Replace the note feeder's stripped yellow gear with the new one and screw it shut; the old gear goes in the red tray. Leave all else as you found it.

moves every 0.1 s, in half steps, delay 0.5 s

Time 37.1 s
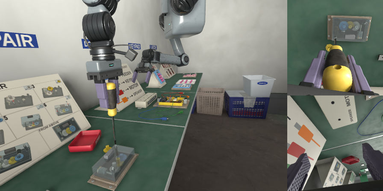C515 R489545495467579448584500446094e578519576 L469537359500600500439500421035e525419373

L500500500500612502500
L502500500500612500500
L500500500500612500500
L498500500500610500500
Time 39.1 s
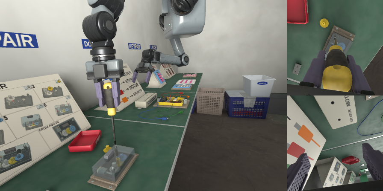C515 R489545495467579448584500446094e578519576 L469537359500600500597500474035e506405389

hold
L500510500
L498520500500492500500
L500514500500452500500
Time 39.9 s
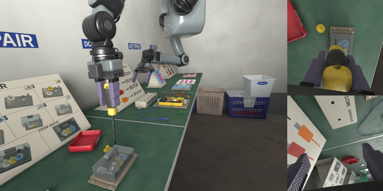C515 R489545495467579448584500446094e578519576 L469538359500600500585500448035e503405391

L504508499500386502500
L504508499500386502500
L502508500498384502500
L502508500498386500500
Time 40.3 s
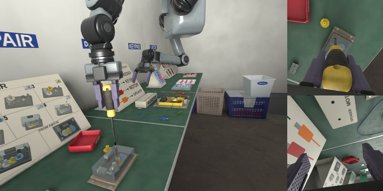C515 R488545495467579448584500446094e578519576 L468539359501600500600499502035e508408386

L504508499500386500500
L504508499500384502500
L504508501498384502500
L504508501498386500500
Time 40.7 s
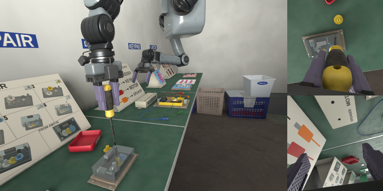C515 R489545495467579448584500446094e578519576 L468539359500600500563500578035e516412380

L502508502500386500500
L502508502500384502500
L504508501500384502500
L502508502500386502500
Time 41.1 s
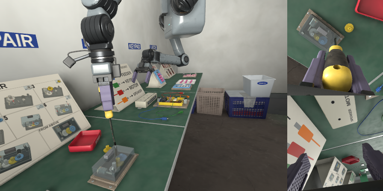C515 R489545495467579448584500446094e578519576 L468539359500600500481500598035e522417375

L502508502500386502500
L502508502500384502500
L500508502500384502500e504510497
L500508502500386502500e498502500
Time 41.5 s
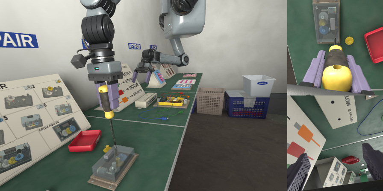C515 R489545495467579448584500446094e578519576 L468539359501600499413501549035e526423372

L500508502500386502500e500500500
L500508502500386502500e500502500
L500508500500386502500e500502500
L500508500498384502500e506508497
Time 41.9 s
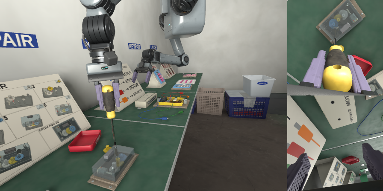C515 R489545495467579448584500446094e578519576 L469539359500600500407500464035e529427370

L500508500498384502500e506506497
L500508500498386502500e506508497
L500508500498386502500e506512497
L502508500498386502500e513520493
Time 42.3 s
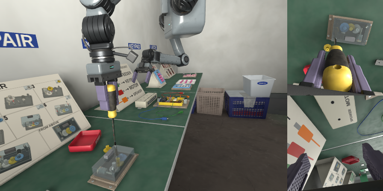C515 R489545495467579448584500446094e578519576 L469539359501600500467500406035e529427370

L502506498498392502500
L504498497498432502500
L502488498498484500500
L500488500500544500500
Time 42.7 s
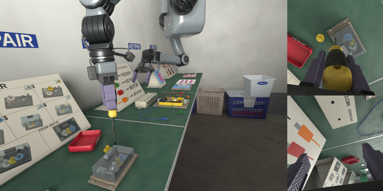C515 R489545495467579448584500446094e578518576 L468539359501600500551500414035e529427370

L500494500500590500500
L500498500500608500500
L500500500500610500500
L498500500500612500500
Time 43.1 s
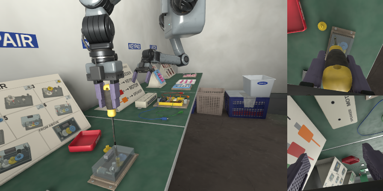C515 R489545496467579448584500446094e578518576 L469538359500600500595500468035e531430369

L498500500500612500500
L500500500500612500500
L500500500500612500500
L500498500498612500500
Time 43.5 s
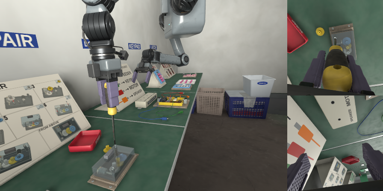C515 R489545495467579448584500446094e578518576 L469537359500600500564500423035e531428369

L500498500500612500500
L502500500500612500500
L500500500500612500500
L500500500500610500500e482480514
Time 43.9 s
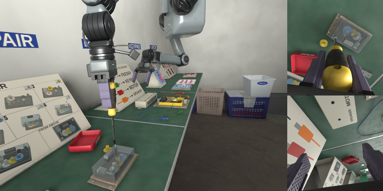C515 R489545495467579448584500446094e578518576 L469537359500600500483500401035e528423371

L500500500500612500500
L500500500498612500500
L500498498498612500500
L500498500500612500500
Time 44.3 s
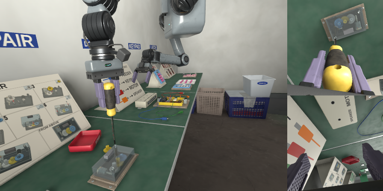C515 R489545495467579448584500446094e578518576 L469537359500600500414500449035e525418374

L500500500500612500500
L500500500500612500500
L500500500500610500500
L500498500500610500500e477490519
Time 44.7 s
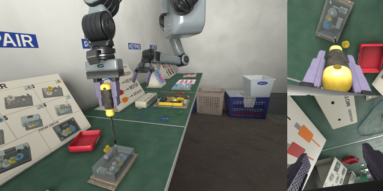C515 R489545495467579448584500446094e578519576 L469537359500600500405500532035e520413377

L500498500500612500500e491496508
L500500500500612500500e498502500
L500500500500612500500e500504498
L500500500500612500500e496500503
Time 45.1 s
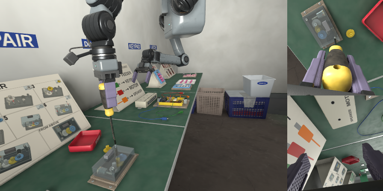C515 R489545495467579448584500446094e578519576 L469537359500600500462500593035e513408383

L500500500500612500500e498500500
L500500500500612498500e502502498
L500500500500612498500
L500500500500612500500
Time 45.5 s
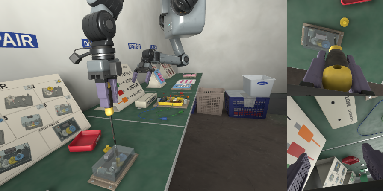C515 R489545495467579448584500446094e578519576 L469537359500600500545500589035e510406385

L498498500500604500500e474490525
L500498500500564500500
L502500500500522500500
hold
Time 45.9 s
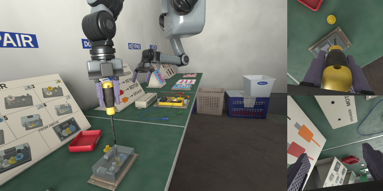C515 R489545495467579448584500446094e578519576 L469537359500600500597500524035e510406385

hold
L500510500
L500518500500492500500
L500514500500452500500
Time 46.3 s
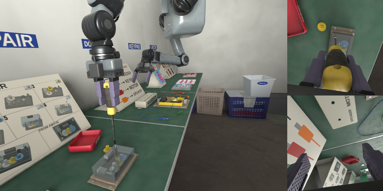C515 R489545496467579448584500446094e578519576 L469537359500600500589500455035e505405390

L500508500500410498500
L502508500500390500500
L504508499498386502500
L504508499498386502500
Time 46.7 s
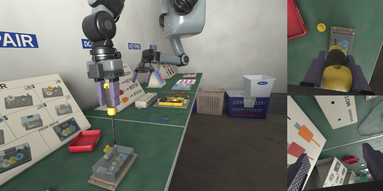C515 R489545495467579448584500446094e578519576 L469538359500600500589500454035e505406390

L502508500500384500500
L502508500500384500500
L504508499498386500500
L504508499498386502500
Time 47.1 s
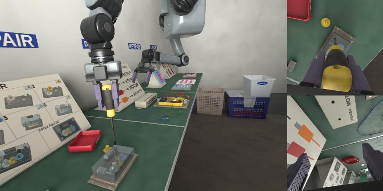C515 R488545495467579448584500446094e578519576 L468538359501600500600499508035e509408385

L504508499500386502500
L504508499500386500500
L504508501500386500500
L504508501498384500500
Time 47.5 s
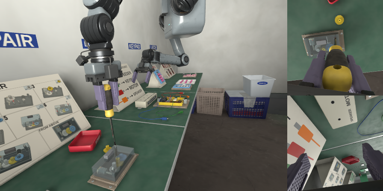C515 R488545495467579448584500446094e578519576 L468538359501600500558499582035e517412379

L504508501500384500500
L504508501500386500500
L502508502500386500500
L502508502500386500500
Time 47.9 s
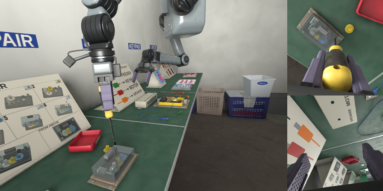C515 R489545495467579448584500446094e578519576 L468538359500600500476500597035e523418374

L502508502500386502500
L502508502500384502500e511516494
L502508502500384502500e500502500
L500508502500386500500e500502500
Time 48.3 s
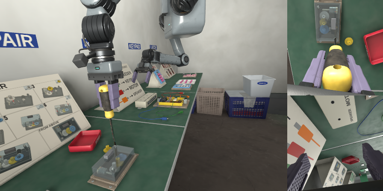C515 R489545495467579448584500446094e578519576 L468538359500600500410500544035e527424371

L500508502500386500500e498502500
L502508502498386502500e504506497
L502508502498386502500e500500500
L500508500500386502500
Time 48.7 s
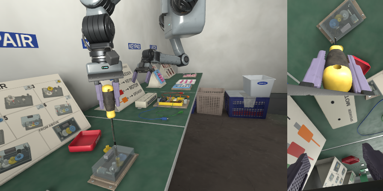C515 R489545495467579448584500446094e578519576 L469538359500600500408500460035e529427370

L500508500500386500500e498504500
L500508500498384500500e504508497
L502508500498386502500e506514497
L504508499498386502500e513518493
